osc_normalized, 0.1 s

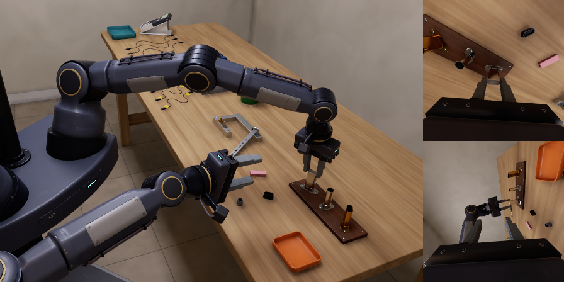R 579 142 220, 49 86 -17, -19 -8 -98, 53. L 681 404 84, 5 16 -99, -96 27 0, 29. Camera 780 -524 733, -35 77 -54, 90 44 4

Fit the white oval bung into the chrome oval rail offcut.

[-0.003, -0.002, 0.002, 0.000, 0.000, 0.000, 0.04, -0.006, 0.004, 0.003, 0.000, 0.000, 0.000, 0.01]
